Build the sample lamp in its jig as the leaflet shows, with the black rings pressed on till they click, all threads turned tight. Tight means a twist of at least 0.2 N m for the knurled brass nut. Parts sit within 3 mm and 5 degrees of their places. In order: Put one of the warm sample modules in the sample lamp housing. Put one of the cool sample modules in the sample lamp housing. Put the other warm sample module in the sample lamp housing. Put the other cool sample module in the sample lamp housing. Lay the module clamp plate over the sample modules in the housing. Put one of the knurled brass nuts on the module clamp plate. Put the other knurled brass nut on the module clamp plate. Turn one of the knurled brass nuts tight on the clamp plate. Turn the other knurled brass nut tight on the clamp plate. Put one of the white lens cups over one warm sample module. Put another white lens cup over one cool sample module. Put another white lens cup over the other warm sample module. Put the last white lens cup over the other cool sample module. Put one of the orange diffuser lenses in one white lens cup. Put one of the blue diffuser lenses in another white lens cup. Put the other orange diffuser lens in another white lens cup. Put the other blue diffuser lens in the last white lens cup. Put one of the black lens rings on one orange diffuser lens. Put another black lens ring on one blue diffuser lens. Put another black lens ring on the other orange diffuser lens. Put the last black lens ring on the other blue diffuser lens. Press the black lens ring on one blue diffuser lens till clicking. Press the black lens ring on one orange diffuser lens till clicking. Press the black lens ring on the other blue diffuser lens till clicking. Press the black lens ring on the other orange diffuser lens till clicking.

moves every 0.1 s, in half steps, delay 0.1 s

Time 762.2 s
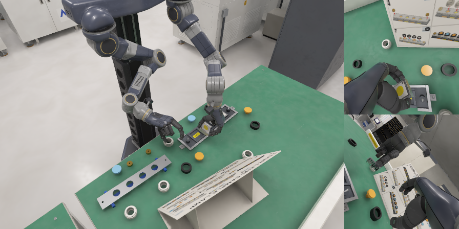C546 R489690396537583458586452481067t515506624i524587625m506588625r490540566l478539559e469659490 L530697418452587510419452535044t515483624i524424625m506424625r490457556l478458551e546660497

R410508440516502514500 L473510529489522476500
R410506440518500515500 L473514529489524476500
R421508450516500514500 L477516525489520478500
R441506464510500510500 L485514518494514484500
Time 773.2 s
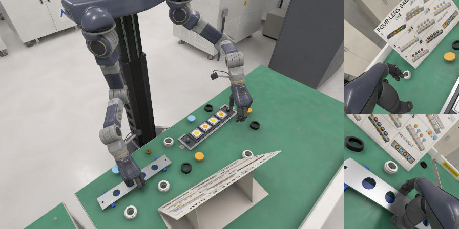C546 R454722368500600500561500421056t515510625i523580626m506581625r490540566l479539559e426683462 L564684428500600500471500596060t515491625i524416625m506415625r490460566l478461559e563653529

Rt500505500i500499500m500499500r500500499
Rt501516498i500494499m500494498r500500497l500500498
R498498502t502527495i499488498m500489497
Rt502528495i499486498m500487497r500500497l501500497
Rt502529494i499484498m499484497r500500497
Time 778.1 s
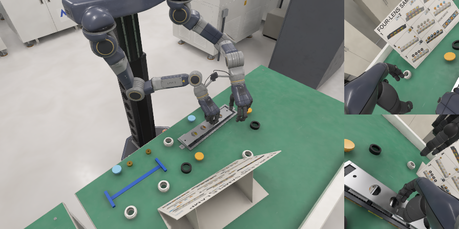C546 R540713444496600501566503425032t515523624i524571626m506570625r490540566l479539560e447679468 L565684429500600500471500596060t515491625i524416625m506415625r490460566l478461559e563653529

R479496477502500506500i500517499
R488498486502500504500
Ri500504500
hold
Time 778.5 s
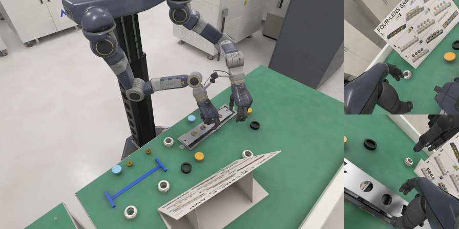C546 R537712441493600502566507425066t515506624i524587625m506587625r490540566l479539560e447679467 L565684429500600500471500596060t515491625i524416625m506415625r490460566l478461559e563653529

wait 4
R496498500
R496498498
hold
hold
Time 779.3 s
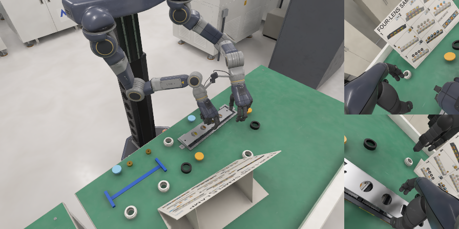C546 R537712441492600502566507425067t515506624i524588626m506588625r490540566l479539560e447679467 L565684429500600500471500596060t515491625i524416625m506415625r490460566l478461559e563653529

R496500500
hold
R498504502
R498512502498500498500
R496520504496500498500t500503500m500499500
R496520502t500512500i499496500m500495500r500500499l500501498
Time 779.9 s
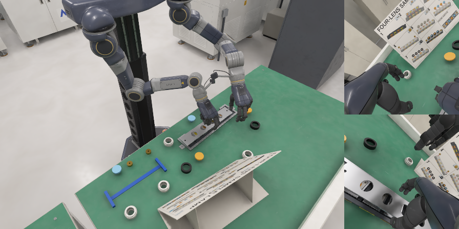C546 R537714441493600501566505425067t515506624i524588626m506588625r490540566l479539560e446679467 L565684429500600500471500596060t515491625i524416625m506415625r490460566l478461559e563653529

R496514500t500503500i500499500m500499500r500501500l500501500
R498508500t500512500i500494500m500494500r500501499l500501499
R498502500t500496500i500499500m500501500r500500501l500500501
Rm500501500
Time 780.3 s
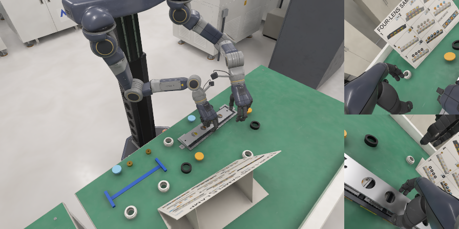C546 R537717441493600500566505425054t515514624i524584626m506583625r490541565l479540559e445679467 L565684429500600500471500596060t515491625i524416625m506415625r490460566l478461559e563653529

Rt500502500i500499500m500498500
Rt501516498i500493499m500492499r500500498l500500498
Rt501527496i499487499m500487498r500500497
Rt500502500i500499500m500498500r500500501l501500500
